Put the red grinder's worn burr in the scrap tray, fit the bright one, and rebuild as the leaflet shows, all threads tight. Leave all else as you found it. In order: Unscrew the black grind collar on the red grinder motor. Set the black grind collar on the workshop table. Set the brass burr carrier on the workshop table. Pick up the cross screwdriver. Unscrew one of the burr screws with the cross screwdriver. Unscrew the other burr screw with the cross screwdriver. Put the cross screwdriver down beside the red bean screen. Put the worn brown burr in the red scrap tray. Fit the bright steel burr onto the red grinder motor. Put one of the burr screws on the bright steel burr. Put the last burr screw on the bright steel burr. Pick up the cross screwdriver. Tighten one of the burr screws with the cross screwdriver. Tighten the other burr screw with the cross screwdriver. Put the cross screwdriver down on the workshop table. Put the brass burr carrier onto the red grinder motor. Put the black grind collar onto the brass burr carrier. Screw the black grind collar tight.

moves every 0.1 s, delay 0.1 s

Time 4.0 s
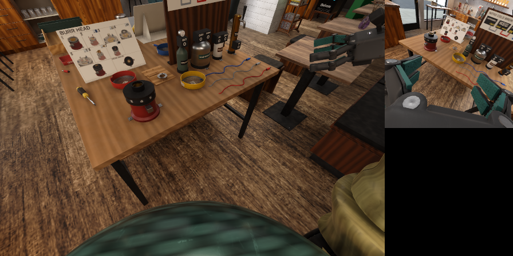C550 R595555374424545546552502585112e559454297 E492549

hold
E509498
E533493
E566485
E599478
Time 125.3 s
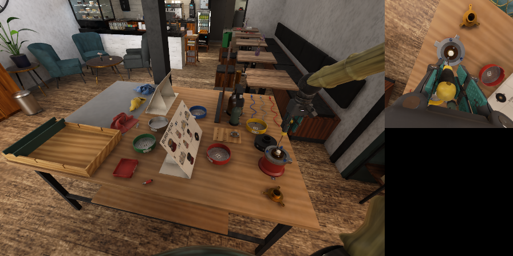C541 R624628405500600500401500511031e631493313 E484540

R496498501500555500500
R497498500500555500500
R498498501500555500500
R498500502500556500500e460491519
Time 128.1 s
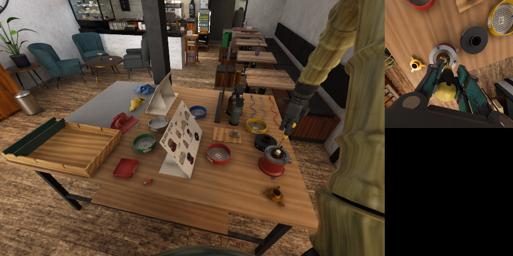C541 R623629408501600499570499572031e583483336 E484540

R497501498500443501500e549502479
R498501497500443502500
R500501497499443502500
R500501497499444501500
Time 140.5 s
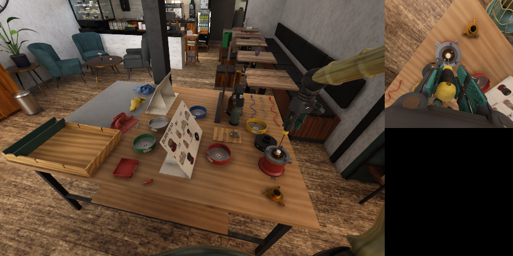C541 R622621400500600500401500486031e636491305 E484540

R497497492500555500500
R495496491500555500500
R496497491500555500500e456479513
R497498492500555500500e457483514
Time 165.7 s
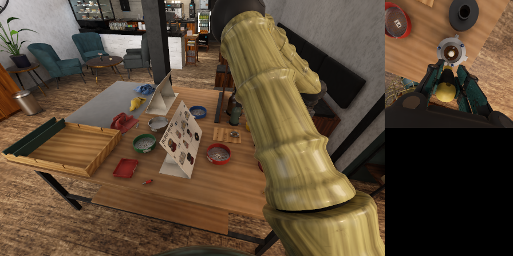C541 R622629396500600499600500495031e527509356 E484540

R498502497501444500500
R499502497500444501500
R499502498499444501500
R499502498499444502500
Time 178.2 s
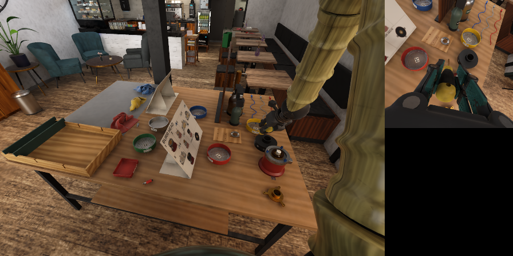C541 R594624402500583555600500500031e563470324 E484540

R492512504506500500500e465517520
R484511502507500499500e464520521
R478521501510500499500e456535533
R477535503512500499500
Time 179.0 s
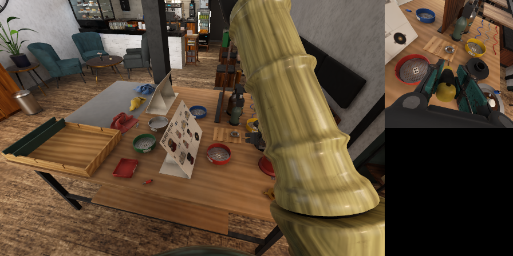C541 R580649405499566575600500501031e528502352 E484540

R493552499506500500500e486568531
R497540500504500500500e477559519
R498525499502500500500
hold
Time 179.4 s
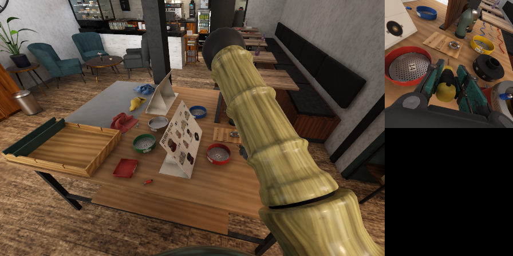C541 R578671405499558581600500501031e521531365 E484540

hold
hold
R500502500
R500510498
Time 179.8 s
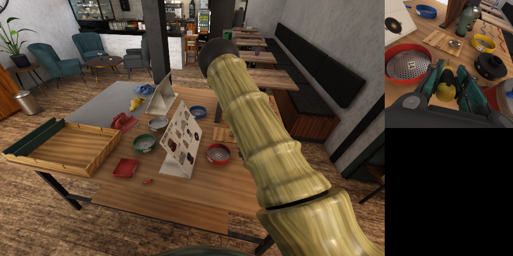C541 R577673405499558582600500501031e520534367 E484540

R500517495
R500523491501500500500
R500526488e504528509
R500527489e505527508
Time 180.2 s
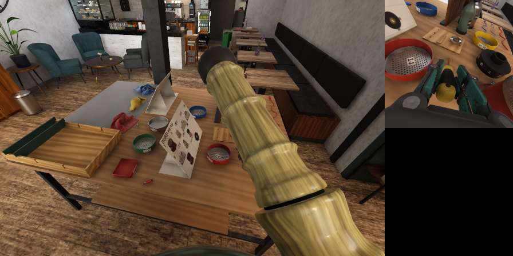C541 R577680403499557582600500501032e520542369 E484540

R500525491e504522507
R500521493
R499518495
R499514497
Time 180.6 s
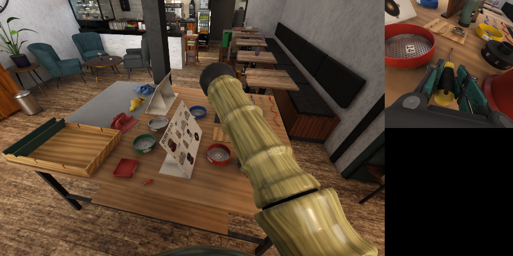C541 R578691399499557582600500501032e522553372 E484540

R499509498
R500504499
hold
hold
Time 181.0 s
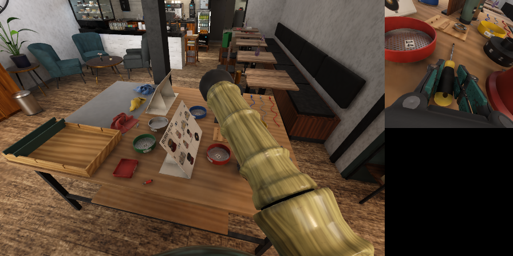C541 R578695399500556583600500501031e522557373 E484540

R499503499499500500517
hold
hold
R500500500499500500500
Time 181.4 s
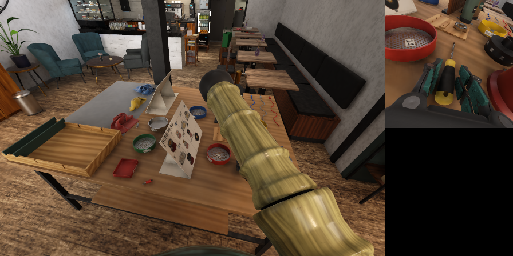C541 R577695399499557582600500501048e522558373 E484540

hold
hold
R500488500500500500524e501487498
R501474500499500500500e500471495
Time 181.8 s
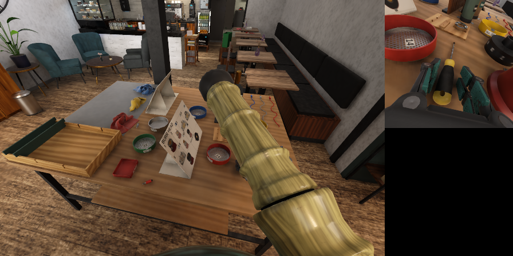C541 R577695399499557582600500501048e522557373 E484540

R502457500497502498500e490454487
R503446499494503495500e482438479
R507442500490505493500e480429471
R512443501487506492500e478428464
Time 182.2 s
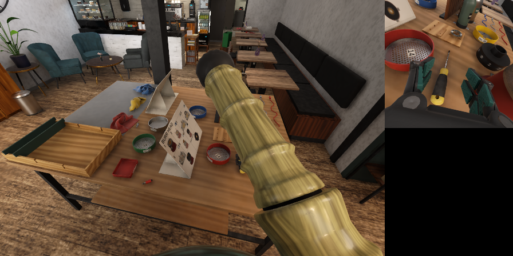C541 R578679398503561579600497498072e518539367 E484540

R520448501484508491500e484432462
R526454501482509490500e496438464
R532463502480510491500
R536473502479510493500
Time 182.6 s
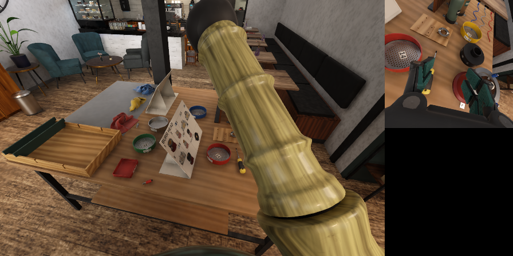C541 R586657399520575563598483490072e513510352 E484540

R536483502481508496500e548463487
R534492502483506499500e562471493
R532497502485506501500e578475494
R527500502488505503500
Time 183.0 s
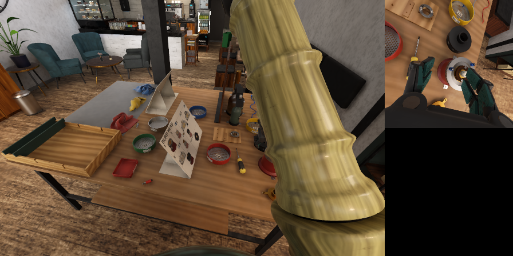C541 R599649399530587540595473486072e532493346 E484540

R523503501490504505500
R520505501491503506500e591493486
R519505502492503506500e588501484
R519506501493503507500
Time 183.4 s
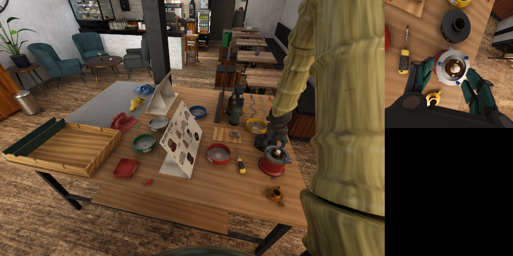C541 R611650400527594520596476484072e570487342 E484540

R517508501493502508500
R515509501493502510500
R515509501493503511500
R513509500494502511500
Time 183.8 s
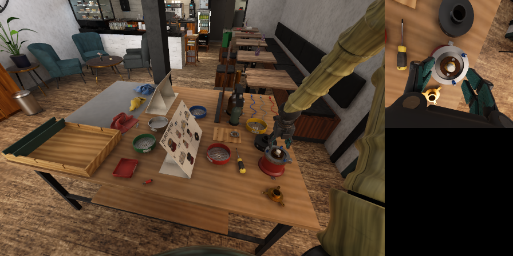C541 R619653401516598509597486482072e605492335 E484540

R508509500495502511500
R503507500497502508500
R501503499498501504500
hold
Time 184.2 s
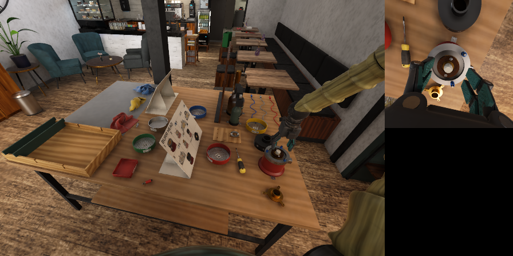C541 R623657401501600500598500480072e628503328 E484540

hold
hold
hold
R499507499
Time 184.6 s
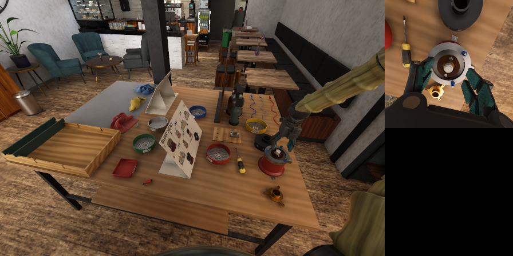C541 R622657401500600499598500479072e629504327 E484540

R500516499
R500520499
R499517500
R498513499
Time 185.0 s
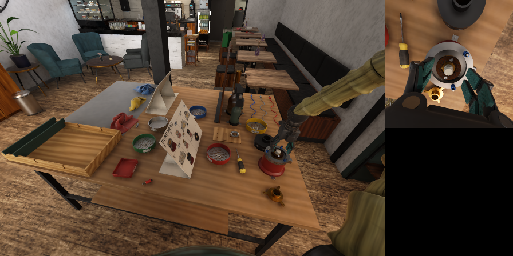C541 R623663400500600499598500479072e629507330 E484540

R498510499
R499508499
R500505499
R500502500
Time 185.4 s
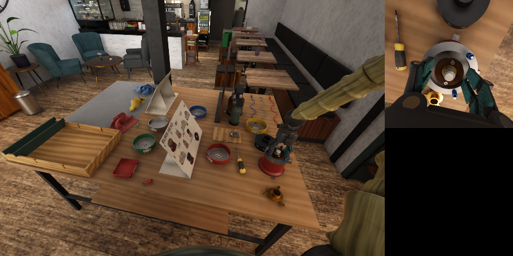C541 R623668400500600499598500479072e629511333 E484540

hold
hold
R499499499
hold
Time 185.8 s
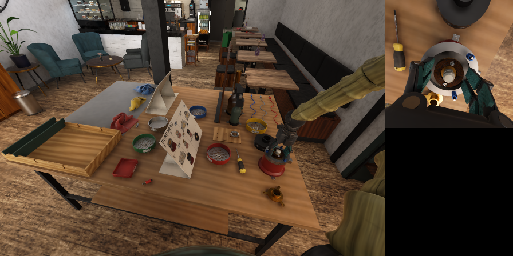C541 R623669400500600500598500479072e629511333 E484540

hold
R499500500501500500460
R499499500501500499460
R499499499500500499460
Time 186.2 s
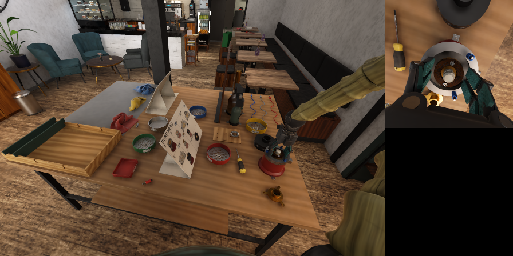C541 R623669400500600500598500479072e629511333 E484540

R499499499500500500460
R500500499500500501490
R500499499500500500490
R499498499500500500490
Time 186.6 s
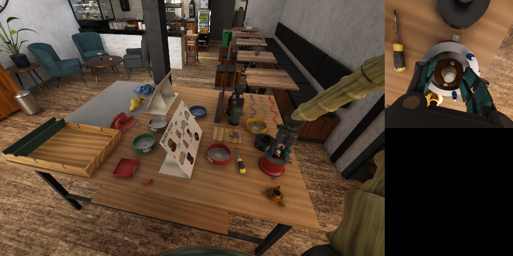C541 R623669400500600500598500479062e629511333 E484540

R499497500
R499495500
R499494499
R499494499
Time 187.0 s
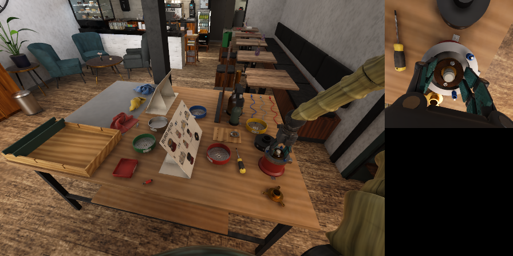C541 R623668400500600500598500479062e629511333 E484540

hold
hold
hold
R500495500
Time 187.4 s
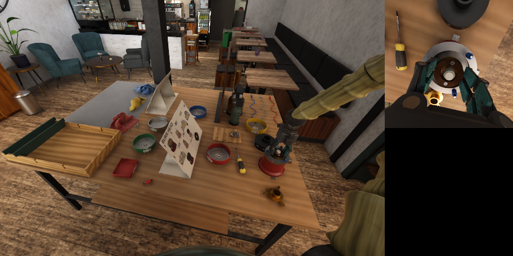C541 R623667400500600500598500479062e629510332 E484540

R500489500
R499481499
R497475498
R490466499500504500500
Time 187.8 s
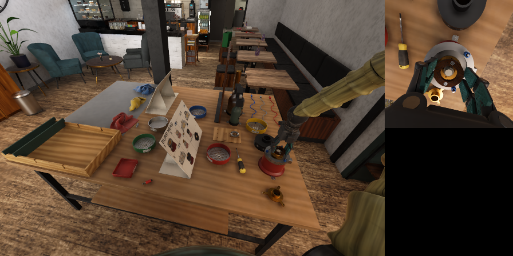C541 R623661400500600500598500479062e629507330 E484540

R480461500500508500500
R467460499499511499500
R456462498499511499500
R448465498499511500500
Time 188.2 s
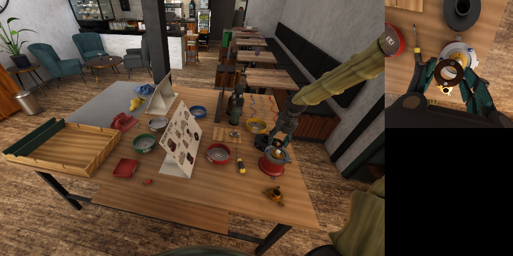C541 R612646400500600500594500467062e622495325 E484540

R446470498500511501500e461473500
R446474498500510500500e458475501
R445477498500510500500e459478500
R444478499499510501500e460481500
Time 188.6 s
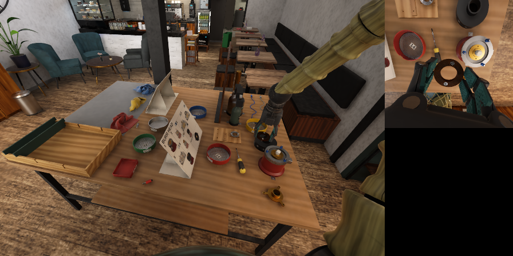C541 R590633399501600500588499453062e604483325 E484540

R443479499500510501500
R442481498500509501500
R442483497500509501500
R443484498500509500500
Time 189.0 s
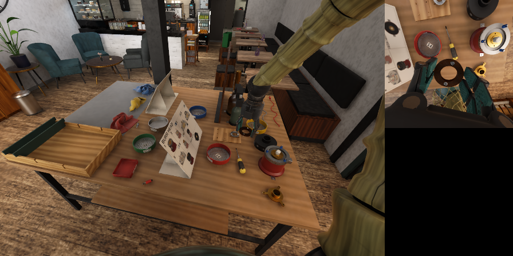C541 R568626399500600500581500442062e586475324 E484540

R443486499500509500500
R441487499500509501500e456492499
R441488498500509501500
R441489498500509501500
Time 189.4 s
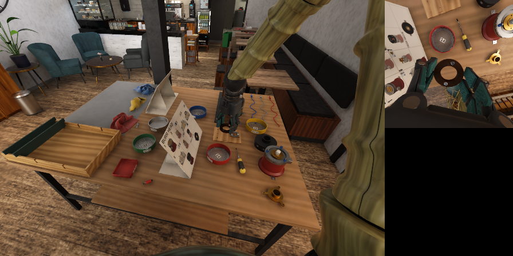C541 R540619398501600500571500430062e566470323 E484540

R441490499500509501500
R441492499500509501500
R441494498500510500500e454501496
R440495498500510500500e452503496
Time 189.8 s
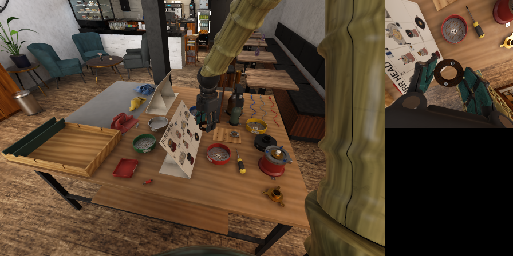C541 R515616397500600500560500420062e547469322 E484540

R440497498500509501500e455505496
R441498499500509501500
R442500499500509501500
R441502498500509501500
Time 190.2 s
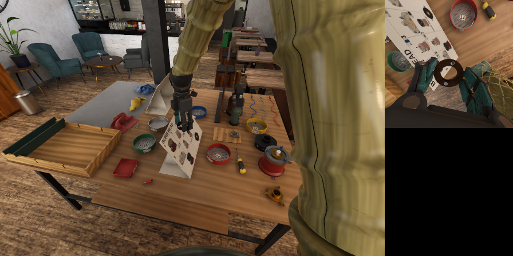C541 R489615396501600500548500412062e527471319 E484540

R440504498500509500500
R441506499500509500500e455516495
R441509498500509501500e463518500
R443512498501510501500e476519509
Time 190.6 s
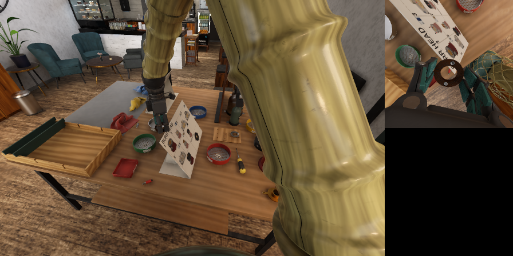C541 R463617395501600499535499406062e507476318 E484540

R444514499501510501500e482521515
R445517499500509501500e487525521
R446521499500509501500e488528524
R447525499500510501500e489532527
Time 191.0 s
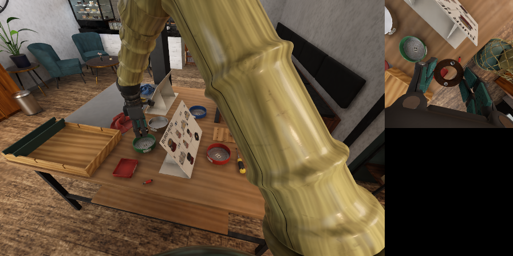C541 R438624394501600499521499402062e497486323 E484540

R449529499501510501500e487536527
R453534499501509501500e488540528
R456538499501508501500e487544528
R461543499500508501500e486548526
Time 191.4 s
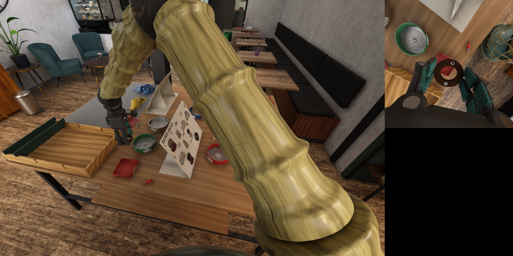C541 R417637393501600500507500400062e491502334 E484540

R466548499500508501500e487551525
R472552500501507501500e491553525
R478554501501507501500e493553523
R485556501501506501500e493552519
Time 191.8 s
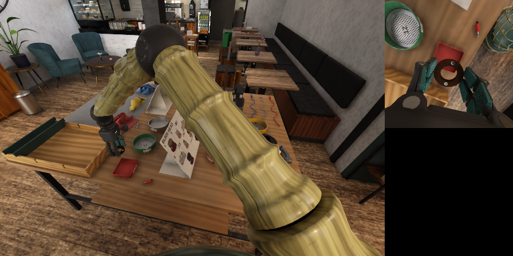C541 R402659393501600499496499400062e485524345 E484540

R490555500501505501500e490547512
R495546500501503501500e496540511
R499533500501502500500e501529509
R501517501
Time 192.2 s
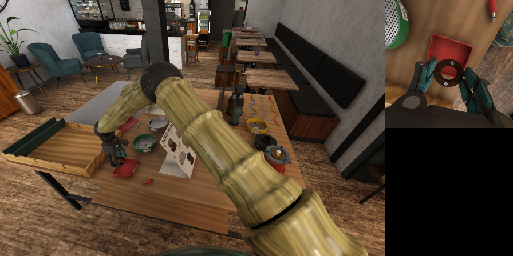C541 R398680393500600500489500401062e482545351 E484540

hold
hold
hold
hold
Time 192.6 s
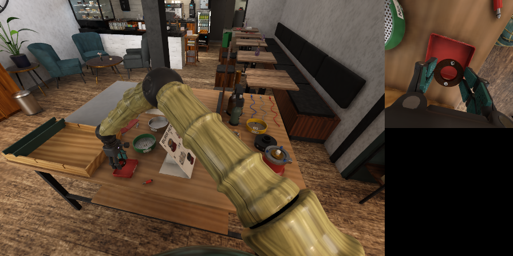C541 R398683393500600500488500401062e482549353 E484540

R505505501
R508510502
R510512502
R509511503
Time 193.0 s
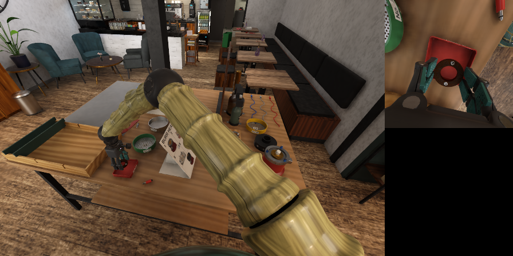C541 R400686394500600500488500401062e483550353 E484540

R506514502
R502518500
R500518499
R499515500
